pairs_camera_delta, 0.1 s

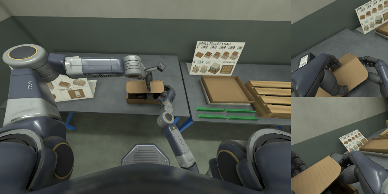R 115 -58 649, -35 -49 80, 84 -54 4, 5, tips 16 39 124, 22 62 126, 5 55 124, -12 56 121, -27 56 109. L 27 -78 581, 24 60 77, -10 80 -59, 65, tips 15 -7 124, 21 -87 125, 4 -87 125, -13 -88 122, -28 -88 110. Base. Head 0 57. Camera 647, 0 -54 -84

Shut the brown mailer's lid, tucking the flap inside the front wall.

R: position x=+0 y=+0 z=+0 rotation rx=-0.1 ry=+0.0 rz=-0.1 grip=+3 thumb thumb_x=+0 thumb_y=-2 thumb_z=-1 index index_x=+0 index_y=+1 index_z=-1 middle middle_x=+0 middle_y=+1 middle_z=+0 ring ring_x=+0 ring_y=+1 ring_z=+0 little little_x=+0 little_y=+1 little_z=+0 | L: position x=+0 y=+0 z=+0 thumb thumb_x=+0 thumb_y=+0 thumb_z=+0 index index_x=+0 index_y=+0 index_z=+0 ring ring_x=+0 ring_y=+0 ring_z=+0 little little_x=+0 little_y=-2 little_z=+0 | base forward=+0 left=+0 turn_left=+0.0
